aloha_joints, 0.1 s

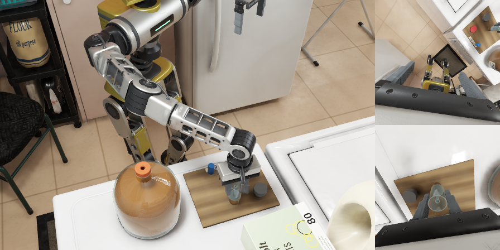R joints 100 23 -121 45 -64 78 -128, 604 -254 79, 0 0 -100, -57 -82 0, 37. L joints 150 17 -119 79 -35 98 -130, 395 83 393, 0 0 -100, 0 -100 0, 110. Torso joints 463. Camera 903 -835 1085, -42 51 -75, 78 63 -1
[2.613, 0.299, -2.084, 1.377, -0.606, 1.704, -2.267, 1.00, 1.743, 0.396, -2.116, 0.791, -1.111, 1.359, -2.234, 0.34, 0.463]

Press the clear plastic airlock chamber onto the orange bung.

[2.613, 0.299, -2.084, 1.378, -0.606, 1.704, -2.267, 1.00, 1.782, 0.399, -2.105, 0.794, -1.108, 1.401, -2.233, 0.25, 0.463]
